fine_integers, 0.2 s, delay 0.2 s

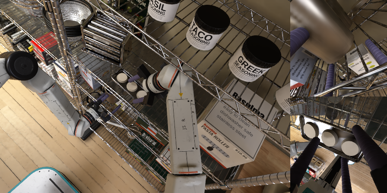R 689 -81 297, 0 45 -89, 87 -44 -22, 82. L 712 77 -2, 100 0 1, 0 -86 -50, 116. Camera 338 -263 937, 47 19 -86, 63 -76 17
68918,-8055,29748,-23506,-13680,-3238,8187,71220,7699,-191,-19195,5166,-19300,11600

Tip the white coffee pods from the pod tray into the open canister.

68898,-8096,29806,-23491,-13675,-3251,6692,72047,7670,-200,-19233,5176,-19273,11600
